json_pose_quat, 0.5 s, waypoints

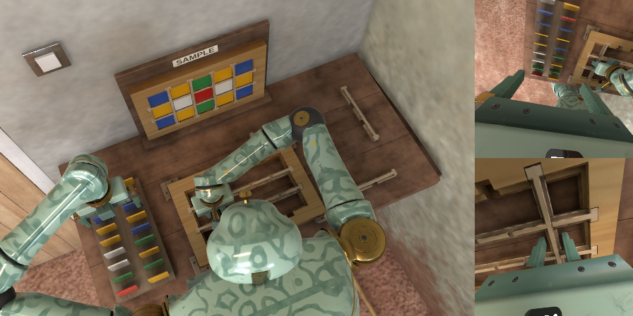R 383 -3 21, -1 0 -100, 0 100 0, 32. L 379 237 313, 0 0 -100, 0 -100 0, 110. Base. Camera -75 90 1384, 39 -15 -91, -39 -92 -2
{"right": {"position": [0.383, -0.003, 0.021], "rotation": [0.004, 0.001, -1.000, 0.000], "gripper": 0.032}, "left": {"position": [0.379, 0.237, 0.313], "rotation": [0.000, 1.000, 0.000, 0.000], "gripper": 0.110}, "base": [0.000, 0.000, 0.000]}

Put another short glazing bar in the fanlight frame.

{"right": {"position": [0.384, -0.003, 0.034], "rotation": [0.002, -0.003, -1.000, 0.001]}}
